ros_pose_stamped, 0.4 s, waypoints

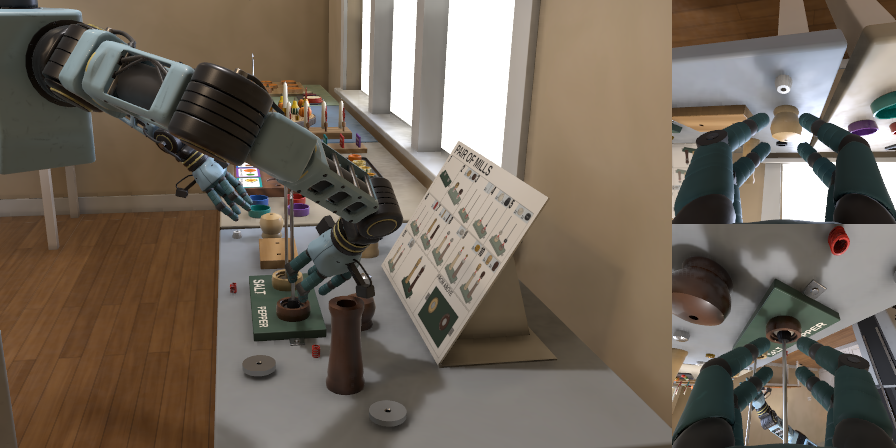R 368 -330 89, -4 67 -74, -100 -5 0, 27, tips 18 -22 132, 19 21 131, -19 21 131, -19 -21 131. L 530 161 72, 52 -38 -77, 60 80 0, 30, tips 19 23 131, 19 -23 131, -19 -23 131, -19 23 131. Base. Camera -269 -1203 542, 59 75 -31, 79 -62 1
right_pose: {position: {x: 0.3682, y: -0.3296, z: 0.0895}, orientation: {x: -0.676, y: 0.642, z: 0.262, w: 0.248}}
right_gripper: {position: 0.0266}
right_thumb: {thumb_x: 0.0182, thumb_y: -0.0218, thumb_z: 0.1316}
right_index: {index_x: 0.0186, index_y: 0.0210, index_z: 0.1312}
right_middle: {middle_x: -0.0186, middle_y: 0.0207, middle_z: 0.1309}
right_ring: {ring_x: -0.0186, ring_y: -0.0206, ring_z: 0.1310}
left_pose: {position: {x: 0.5305, y: 0.1606, z: 0.0719}, orientation: {x: 0.294, y: 0.892, z: -0.108, w: 0.325}}
left_gripper: {position: 0.0299}
left_thumb: {thumb_x: 0.0186, thumb_y: 0.0232, thumb_z: 0.1312}
left_index: {index_x: 0.0186, index_y: -0.0230, index_z: 0.1311}
left_middle: {middle_x: -0.0186, middle_y: -0.0230, middle_z: 0.1311}
left_ring: {ring_x: -0.0186, ring_y: 0.0233, ring_z: 0.1314}
base: {forward: 0.0000, left: 0.0000, turn_left: 0.000}

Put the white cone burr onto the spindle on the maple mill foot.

right_pose: {position: {x: 0.3682, y: -0.3296, z: 0.0894}, orientation: {x: -0.676, y: 0.642, z: 0.262, w: 0.248}}
right_gripper: {position: 0.0265}
right_thumb: {thumb_x: 0.0182, thumb_y: -0.0225, thumb_z: 0.1320}
right_index: {index_x: 0.0186, index_y: 0.0207, index_z: 0.1317}
right_middle: {middle_x: -0.0186, middle_y: 0.0208, middle_z: 0.1308}
right_ring: {ring_x: -0.0186, ring_y: -0.0205, ring_z: 0.1304}
left_pose: {position: {x: 0.5303, y: 0.1606, z: 0.0278}, orientation: {x: 0.294, y: 0.892, z: -0.108, w: 0.325}}
left_gripper: {position: 0.0289}
left_thumb: {thumb_x: 0.0186, thumb_y: 0.0226, thumb_z: 0.1313}
left_index: {index_x: 0.0186, index_y: -0.0234, index_z: 0.1315}
left_middle: {middle_x: -0.0186, middle_y: -0.0233, middle_z: 0.1315}
base: {forward: 0.0002, left: -0.0002, turn_left: 0.000}
